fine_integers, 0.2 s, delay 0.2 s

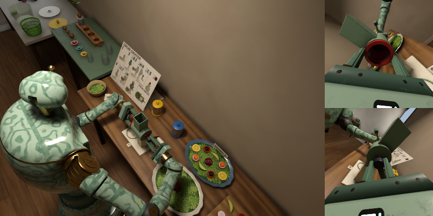R 426 -181 182, -2 100 -1, 63 2 78, 27. L 426 -38 182, 1 -100 0, -43 -1 -90, 77. Base. Camera 72 -656 1275, 40 45 -80, 79 -61 5
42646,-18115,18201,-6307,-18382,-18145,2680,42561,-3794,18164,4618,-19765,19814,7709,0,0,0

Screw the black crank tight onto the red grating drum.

42621,-16928,18144,-6860,-17947,-17685,1350,42553,-3800,18197,4608,-19738,19837,6172,-17,-25,-5
